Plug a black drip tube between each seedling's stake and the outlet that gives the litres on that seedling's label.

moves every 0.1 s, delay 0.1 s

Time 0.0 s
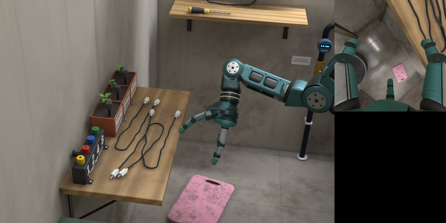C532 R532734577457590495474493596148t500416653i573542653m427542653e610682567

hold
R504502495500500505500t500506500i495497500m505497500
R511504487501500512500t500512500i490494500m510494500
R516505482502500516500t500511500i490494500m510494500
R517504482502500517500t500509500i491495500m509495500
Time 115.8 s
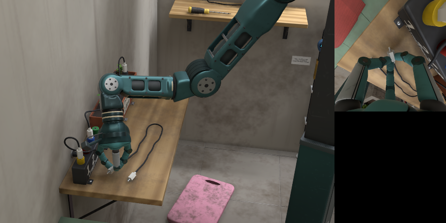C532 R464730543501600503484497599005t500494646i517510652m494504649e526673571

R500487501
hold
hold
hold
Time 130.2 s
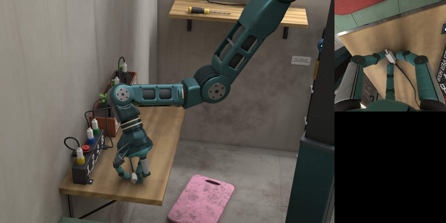C532 R478736539499600503441497581031t500477652i521512653m480512652e532676568

hold
R500504501t500505500i495497500m504498500
Rt500506500i499500500m504498500
Rt500501500m504498500
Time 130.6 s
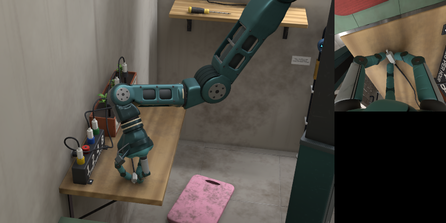C532 R479736539499600503441497581022t500480653i517510653m484509653e532676568

Rm504497500
Rm504497500
Rm502499500
Rt500515493i481489489m517490489
Rt500529483i465480473m532481472
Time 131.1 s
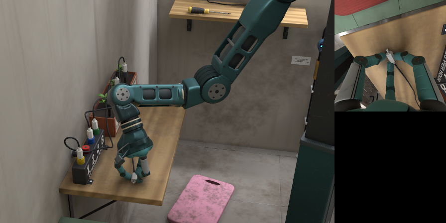C532 R478736539499600503441497581020t500480653i517510653m487507653e532676568

Rt500536474i457475458m541477457
Rt500528480i459476463m537479463
Rt500520487i460477466m532481469
R500502500t500520486i460477465m532481468
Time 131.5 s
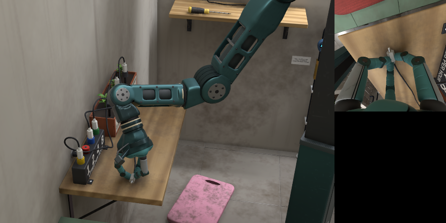C532 R478736539499600503441497581005t500494646i516509652m493504649e532677568

R500499500t500521485i459476463m533481466
R500495500t500522484i458476462m534480465
R500490500i458476461
R500485500500500501500t500523483i457475459m534480464
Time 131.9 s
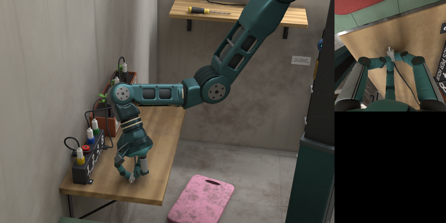C532 R478734539499600504441497581004t500494646i516509652m494503649e532677568

R501482500499500506500
R502481500498500510500
R502487500498500507500
hold
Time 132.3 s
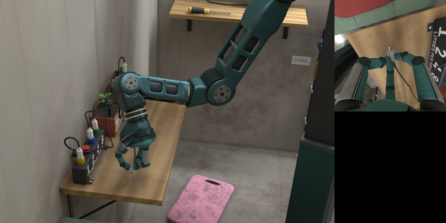C532 R478727539489599501442493581004t500494646i516509652m494503649e537679570

hold
hold
hold
hold
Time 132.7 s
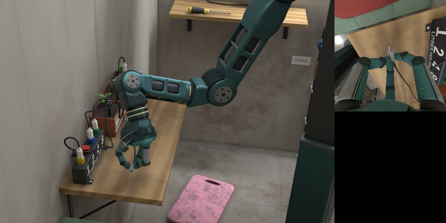C532 R478727539489599501442493581004t500494646i516509652m494503649e537679570

hold
hold
hold
hold
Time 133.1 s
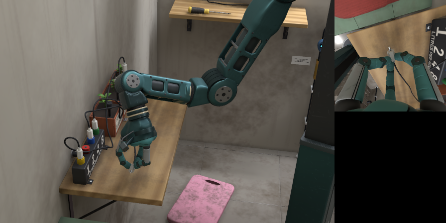C532 R478727539489599501442493581004t500494646i516509652m494503649e537679570

hold
hold
hold
hold
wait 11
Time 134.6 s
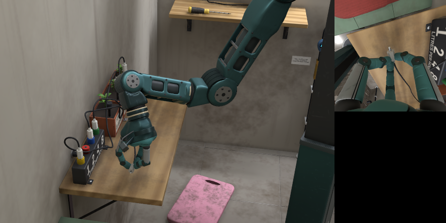C532 R478727539489599501442493581004t500494646i516510652m494503649e537679570

hold
hold
hold
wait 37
R500498500501499504500
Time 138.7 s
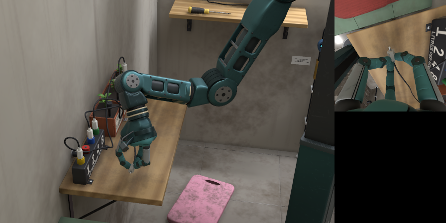C532 R478727539489599501442493581004t500494646i516510652m494503649e537679570

R501495501503498509500
R501492502505496513500
R501490504507496516500
R501489506508496517500
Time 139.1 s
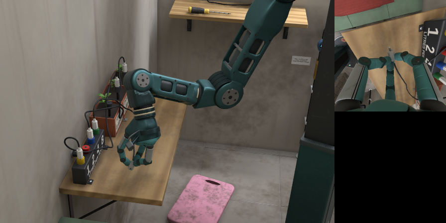C532 R478724540471595507441476577004t500494646i517510652m494503649e544683570

R500488509508496516500
R499487513509497516500
R498486516510498516500
R498485519511498515500
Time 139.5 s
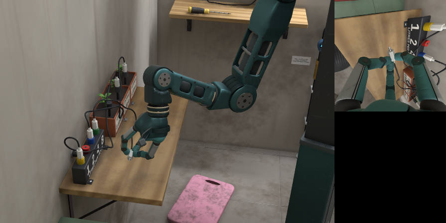C532 R477718546448584517446453569004t500494646i517510652m494503649e554686571

R497484522513499514500
R496484524514500513500
R495484526514501512500
R494484528515501511500
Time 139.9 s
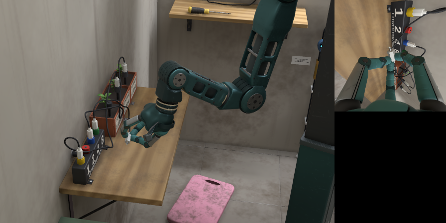C532 R475710557433567531457430557004t500494646i517510652m494503649e560687573

R494485530516501510500
R493485530517502509500
R493487530517503507500
R493489530518503505500
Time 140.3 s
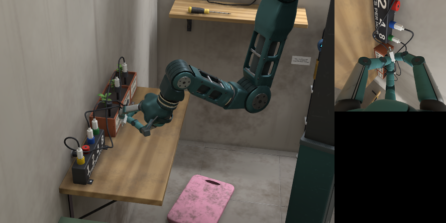C532 R471703570426548547469413539004t500494646i517510652m494503649e563688574

R492490529518503504500
R491491527519503502500
R491492526519503500500
R492493524518502499500
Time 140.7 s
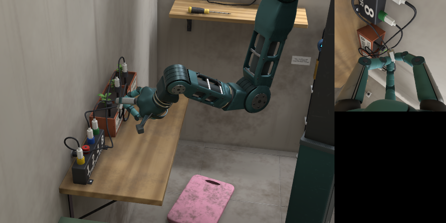C532 R467698583427530561473405514004t500494646i517510652m494503649e562688574

R492496522518502498500
R492498520518502496500
R492499517518501495500
R493500515518501494500
